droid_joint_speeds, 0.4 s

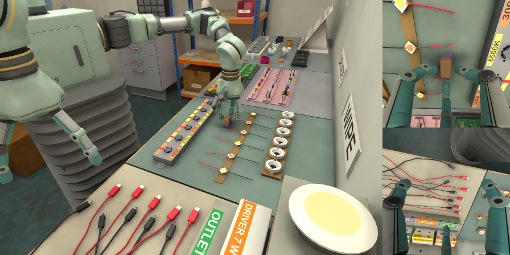R joints 100 34 -79 112 -122 128 125, 433 -132 224, 0 0 -100, 0 100 0, 142, tips 0 -82 147, 71 41 147, -71 41 147. L joints 88 75 -99 113 -124 96 -120, 401 419 37, 0 0 -100, -63 -77 0, 39, tips 0 27 146, 24 -14 146, -23 -13 146. Torso joints 309. Base. Camera 837 -156 470, -62 55 -56, 69 72 -6

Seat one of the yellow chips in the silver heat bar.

[0.00, 0.00, 0.00, 0.00, 0.00, 0.00, 0.00, 0.00, 0.000, 0.000, 0.000, 0.000, 0.000, 0.000, 0.000, 0.000, 0.000, 0.11, 0.01, 0.04, 0.01, 0.01, 0.17, -0.09, 0.72, 0.000, 0.000, 0.000, 0.000, 0.000, 0.000, 0.000, 0.000, 0.000, 0.000, 0.000, 0.000, 0.000]
